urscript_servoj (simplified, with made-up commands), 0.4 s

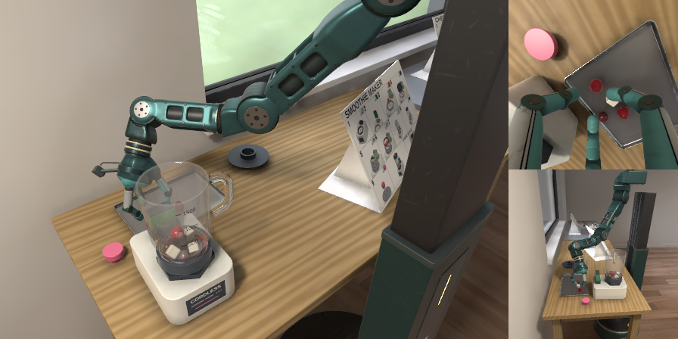R joints -39 35 56 40 -82 103, 424 372 78, -2 0 -100, 41 -91 -1, 46, tips 0 -31 152, 27 15 152, -27 16 152. Torso joints 825. Base. Camera -329 646 742, 62 -51 -59, -65 -76 -2
servoj([-0.6832, 0.6122, 0.9704, 0.6907, -1.4242, 1.7926])
rq_move(176)
set_thumb([0.000, -0.031, 0.152])
set_index([0.027, 0.015, 0.152])
set_middle([-0.027, 0.016, 0.152])
set_torso([0.825])
set_base([0.000, 0.000, 0.0000])

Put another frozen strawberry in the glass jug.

servoj([-0.6803, 0.6237, 0.8949, 0.6908, -1.3653, 1.7403])
set_middle([-0.027, 0.015, 0.152])
set_base([0.000, 0.000, -0.0002])
